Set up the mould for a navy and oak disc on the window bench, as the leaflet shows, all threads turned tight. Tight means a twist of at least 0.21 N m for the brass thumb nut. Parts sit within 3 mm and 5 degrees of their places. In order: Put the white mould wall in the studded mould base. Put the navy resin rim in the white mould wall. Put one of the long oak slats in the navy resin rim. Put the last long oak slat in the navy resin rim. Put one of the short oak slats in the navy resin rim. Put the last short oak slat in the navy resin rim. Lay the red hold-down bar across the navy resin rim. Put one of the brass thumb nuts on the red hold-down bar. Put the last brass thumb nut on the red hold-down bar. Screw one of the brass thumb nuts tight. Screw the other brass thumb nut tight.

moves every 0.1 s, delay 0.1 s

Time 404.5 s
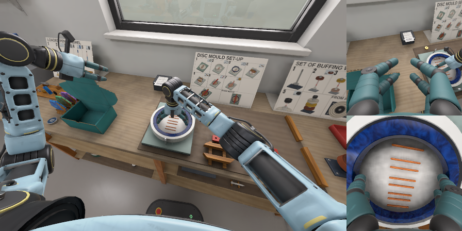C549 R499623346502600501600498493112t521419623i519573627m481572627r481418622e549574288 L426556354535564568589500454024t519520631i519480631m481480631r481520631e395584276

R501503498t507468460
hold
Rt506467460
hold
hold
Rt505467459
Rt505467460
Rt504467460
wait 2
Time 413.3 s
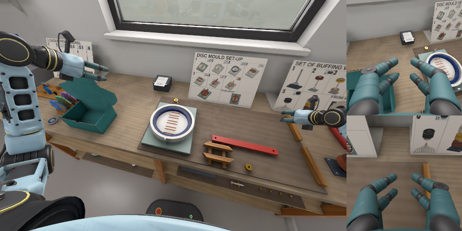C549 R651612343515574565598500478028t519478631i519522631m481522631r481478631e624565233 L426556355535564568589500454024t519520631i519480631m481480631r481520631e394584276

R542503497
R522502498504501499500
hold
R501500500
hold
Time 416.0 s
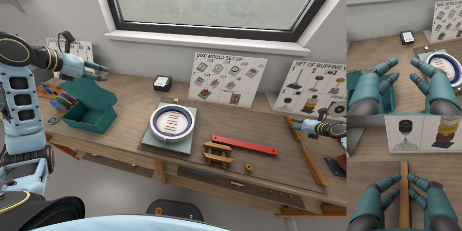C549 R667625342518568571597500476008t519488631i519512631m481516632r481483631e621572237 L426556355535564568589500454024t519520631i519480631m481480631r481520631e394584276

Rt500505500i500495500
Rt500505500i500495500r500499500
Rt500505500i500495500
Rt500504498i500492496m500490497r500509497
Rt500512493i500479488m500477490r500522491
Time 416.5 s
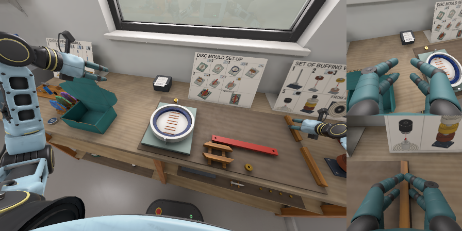C549 R667625342518568571597500476000t518494631i519507632m481517631r481483631e621573237 L426556355535564568589500454024t519520631i519480631m481480631r481520631e394584276

R499496499t500507495i500487492m500485494r500515495
R499480499t500500499i500498498m500496498r500503499
R497462499m500496499r500503499
R486447499500496500500i500499499
R470444500500492500500t500501500
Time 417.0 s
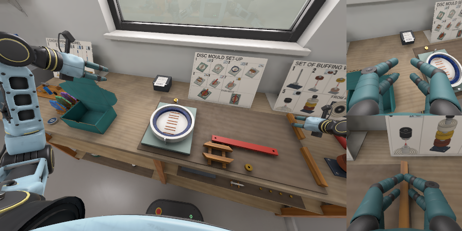C549 R667618342518568571597500476000t519493630i519506630m481515631r481484631e622570235 L426556355535564568589500454024t519520631i519480631m481480631r481520631e394584276

R450457501500486500500
R434474502500482500500
R423489502500479501500
R419496502500478501500t500501499i500497499
R418499502499478501500
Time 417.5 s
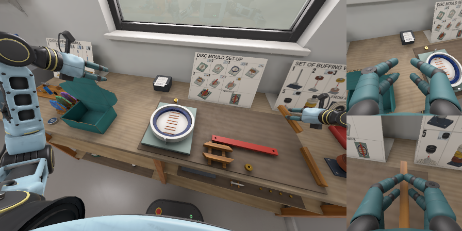C549 R644605343503568573600499496000t519493630i519507630m481515631r481484631e625561229 L426556355535564568589500454024t519520631i519480631m481480631r481520631e394584276

R418499502499478501500t500502499
R418499503500478501500i500497499e498508506
R418500503500477501500e497512510
R418499503500477501500
R417500503500477501500
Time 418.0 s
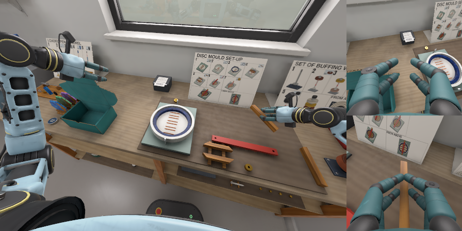C549 R611605345481569570597499526000t519493630i519506630m481515631r481484631e625561229 L426557355535564568589500454024t519520631i519480631m481480631r481520631e394584276

R418499503500478501500
R418499503500478500500
R418498503500478501500
R419499503501478500500
R419499503501478501500
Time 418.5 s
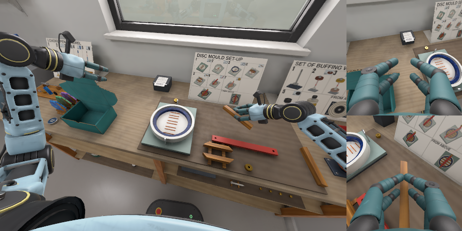C549 R577605346461569561584500554000t519493630i519506630m481515631r481484631e621571238 L426557355535564568589500454024t519520631i519480631m481480631r481520631e394584276

R419499503500478501500
R419498503500478500500
R420498503500478500500
R420498504501478500500
R420499503500478501500e461510545
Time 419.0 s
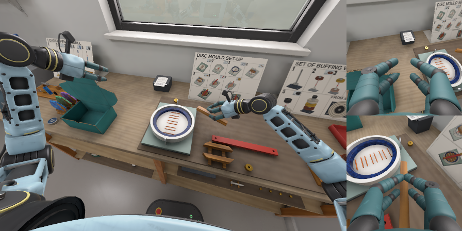C549 R544605348444569546563500577000t519493630i519506630m481515631r481484631e611582254 L426557355535564568589500454024t519520631i519480631m481480631r481520631e394584276

R420499503500479501500e458506545
R420499503500479500500
R420500503501479500500
R423503503501480500500
R438512502501484500500
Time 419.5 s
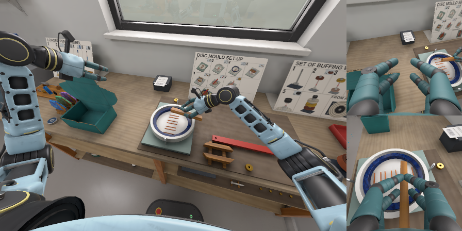C549 R511605349432569527537500593000t519493630i519506630m481515631r481484631e593584272 L426556354535564568589500454024t519520631i519480631m481480631r481520631e394584276

R456518501501488501500
R477517500
R491510499
R498504499500500500500
hold
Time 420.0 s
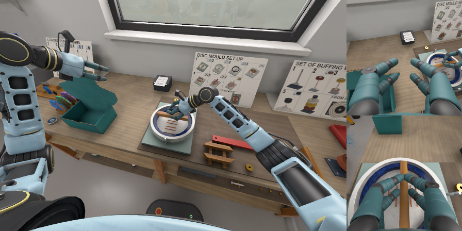C549 R496610350429568517524500597000t519493630i519506630m481515631r481484631e580585279 L426556354535564568589500454024t519520631i519480631m481480631r481520631e394584276

hold
hold
hold
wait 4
R503499499
hold
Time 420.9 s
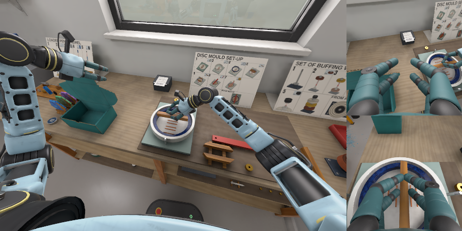C549 R496611350429568518524500597000t519493630i519506630m481515631r481484631e579585279 L426556354535564568589500454024t519520631i519480631m481480631r481520631e394584276

hold
hold
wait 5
R502501499
R502503499
R502504499
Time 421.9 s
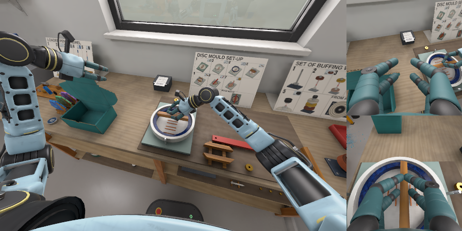C549 R496611350429568518524500597000t519493630i519506630m481515631r481484631e580585279 L426556354535564568589500454024t519520631i519480631m481480631r481520631e394584276

R501504499
R501505499
R501505498
R501505498
R501504499
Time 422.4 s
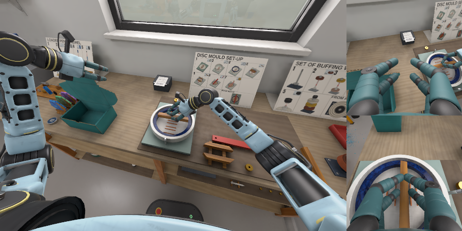C549 R497613350429568518524500597000t519493630i519506630m481515631r481484631e580586278 L426556354535564568589500454024t519520631i519480631m481480631r481520631e394584276

R501504501
R501504502
R502504503
R502504503
R502505501
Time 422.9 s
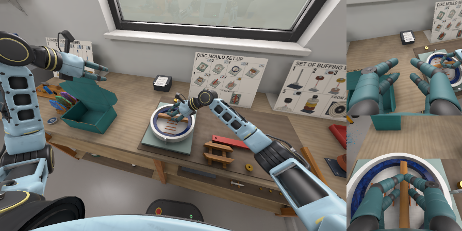C549 R497615351429568517524500597000t519493630i519506630m481515631r481484631e579586278 L426556354535564568589500454024t519520631i519480631m481480631r481520631e394584276

R501506500
R501506499
R501505499
R501503499
hold
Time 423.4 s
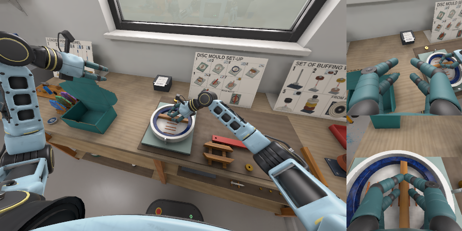C549 R497618352429568518524500597000t519493630i519506630m481515631r481484631e578587278 L426556354535564568589500454024t519520631i519480631m481480631r481520631e394584276

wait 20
Rm500496498
R501500498500500501500t500498500i500501499m500498498r500502499
Rt500492501i500508501m500501500r500499500
R502497498500500500500t500490501i500510501m500502500
R507484496500502499500t500487501i500515501m500507501r500493501
R517470493500505499500m500508500r500493500
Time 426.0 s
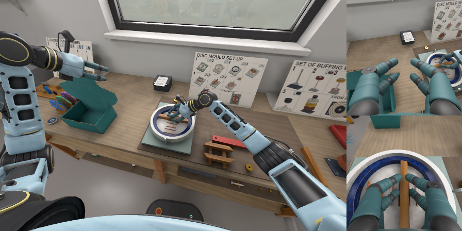C549 R497618351429568517524500597008t519487631i519511631m481517631r481483631e578587278 L426556354535564568589500454024t519520631i519480631m481480631r481520631e394584276

R536469485500510500500t500494500m500505500r500495500e539493485
R555476477500515500500e553497470
R569488472499519500500e561498457
R575494469499521500500
R576498469499521500500
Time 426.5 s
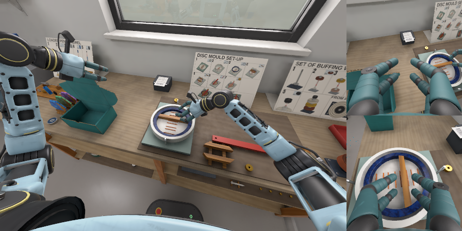C549 R512609346433569529539500592029t519478631i519522631m481523631r481477631e594586269 L426556354535564568589500454024t519520631i519480631m481480631r481520631e394584276

R576500468499521500500
R576500469498521499500
R577500468498521499500
R577500469499521499500
R576500469499521500500
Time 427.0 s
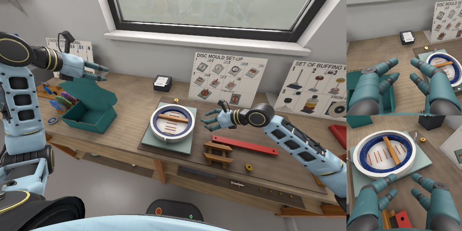C549 R544608334445569547565501576029t519477631i519523631m481523631r481477631e616579245 L426556355535564568589500454024t519520631i519480631m481480631r481520631e394584276

R575500469499522499500
R575500469499522499500
R575499469499521499500e504404461
R575499470499521499500e494412466
R576499470499522499500
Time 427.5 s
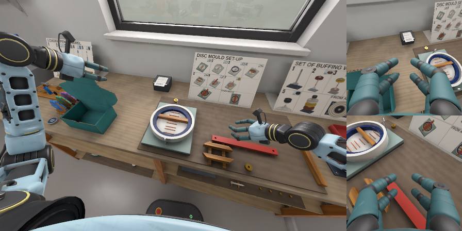C549 R575609322462570560585501552029t519477631i519523631m481523631r481477631e626548222 L426556355535564568589500454024t519520631i519480631m481480631r481520631e394584276

R576499470499522499500
R577499470499522499500
R577499470499522499500
R577499470499522499500
R577499469499522500500
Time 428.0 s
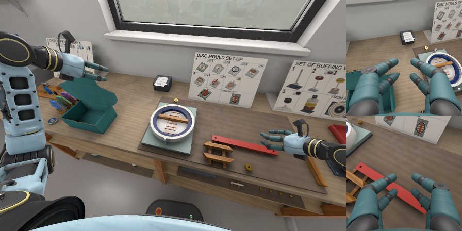C549 R606608310482571568597501524029t519477631i519523631m481523631r481477631e621527209 L426556355535564568589500454024t519520631i519480631m481480631r481520631e394584276

R577500469499522500500
R576501470499522499500
R575503470499522499500
R572505471499521499500
R558514476499517499500
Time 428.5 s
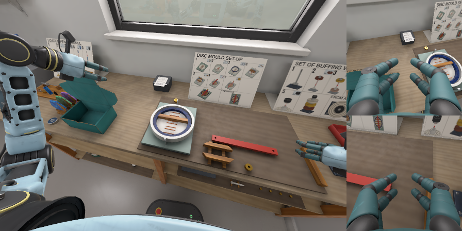C549 R638608299504571570600501493029t519477631i519523631m481523631r481477631e617527199 L426556355535564568589500454024t519520631i519480631m481480631r481520631e394584276

R541521483499512499500
R522519491499507499500
hold
R502504498
hold
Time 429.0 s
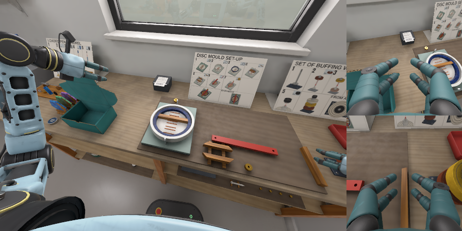C549 R655614292516572568597500476029t519477631i519523631m481523631r481477631e618531198 L426556355535564568589500454024t519520631i519480631m481480631r481520631e394584276

R499500499
hold
hold
hold
hold
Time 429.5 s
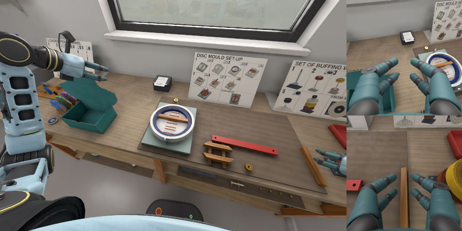C549 R655615292517572567597500476029t519477631i519523631m481523631r481477631e618531199 L426556355535564568589500454024t519520631i519480631m481480631r481520631e394584276

hold
hold
R498499499
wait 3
R499509499
R499517498
R499522498
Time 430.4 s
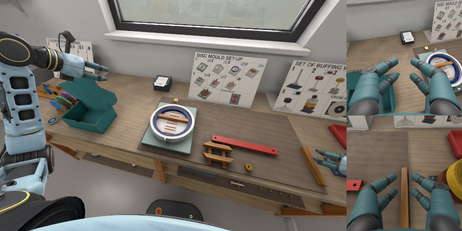C549 R655615292517572567597500476029t519477631i519523631m481523631r481477631e618530199 L426556355535564568589500454024t519520631i519480631m481480631r481520631e394584276

R499520499
R499518499
R499514499
R499509498
R500504498
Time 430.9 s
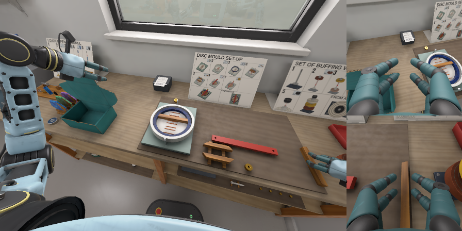C549 R654623292516572567597500476029t519477631i519523631m481523631r481477631e620535201 L426556355535564568589500454024t519520631i519480631m481480631r481520631e394584276

hold
Rt500505500i500495500m500495500r500504500
hold
Rt500505500i500495500m500495500r500504500
Rt500505500i500495500m500495500r500504500
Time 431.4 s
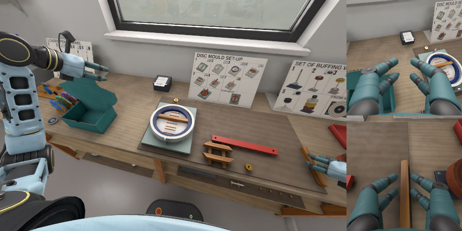C549 R654625292517572567597500476023t519481631i519520631m481520631r481479631e621536201 L426556355535564568589500454024t519520631i519480631m481480631r481520631e394584276

Rt500505500i500495500m500495500r500504500
Rt500505500i500495500m500495500r500504500
Rt500505500i500495500m500497500r500504500
Rt500505500i500495500m500500499r500499500
Rt500505500i500495500m500500499r500499500
